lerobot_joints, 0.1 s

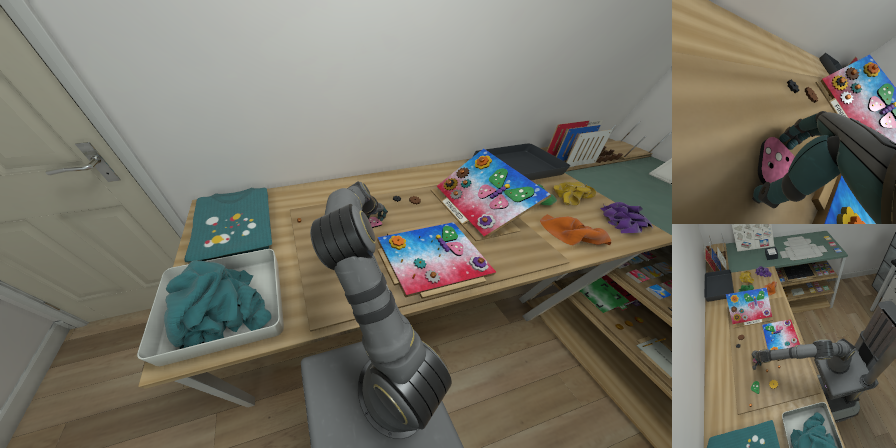R joints -27 42 -45 93 -8 35 69, 553 -142 24, 1 -1 -100, 38 -92 1, 60, tips 13 3 105, 18 76 106, 4 75 106. Torso joints 450. Base. Camera 18 139 623, 67 -17 -72, -25 -97 0
{"j1.pos": -27.5, "j2.pos": 42.5, "j3.pos": -45.1, "j4.pos": 93.2, "j5.pos": -7.7, "j6.pos": 35.4, "j7.pos": 68.8, "grip.pos": 75, "thumb_x.pos": 12.8, "thumb_y.pos": 2.8, "thumb_z.pos": 104.6, "index_x.pos": 18.2, "index_y.pos": 75.7, "index_z.pos": 105.7, "middle_x.pos": 3.6, "middle_y.pos": 75.5, "middle_z.pos": 105.5, "t1.pos": 449.6, "forward.pos": 0.0, "left.pos": 0.0, "turn_left.pos": 0.0}

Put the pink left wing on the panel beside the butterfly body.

{"j1.pos": -27.5, "j2.pos": 42.6, "j3.pos": -45.1, "j4.pos": 93.3, "j5.pos": -7.7, "j6.pos": 35.2, "j7.pos": 68.9, "grip.pos": 67, "thumb_x.pos": 12.8, "thumb_y.pos": 8.0, "thumb_z.pos": 104.6, "index_x.pos": 18.2, "index_y.pos": 72.7, "index_z.pos": 105.7, "middle_x.pos": 3.6, "middle_y.pos": 70.8, "middle_z.pos": 105.5, "t1.pos": 449.5, "forward.pos": 0.2, "left.pos": 0.1, "turn_left.pos": 0.0}
